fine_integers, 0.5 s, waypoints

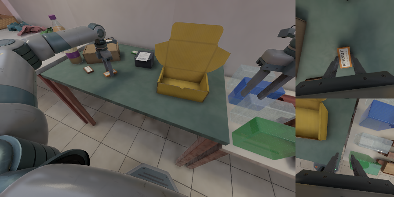R 530 -298 155, 0 0 -100, 1 -100 0, 49. L 653 474 16, 0 0 -100, -53 -85 0, 48. Base. Head 17 49. Camera 130 24 464, 62 19 -76, 30 -96 0
52989,-29813,15517,31414,233,-62,4943,65308,47371,1624,-30164,8663,38,4820,0,0,0,3006,8586

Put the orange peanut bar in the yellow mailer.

52993,-29792,15521,31413,232,-62,4943,65366,46812,10513,-30212,8538,35,4538,-6,8,-1,3004,8586
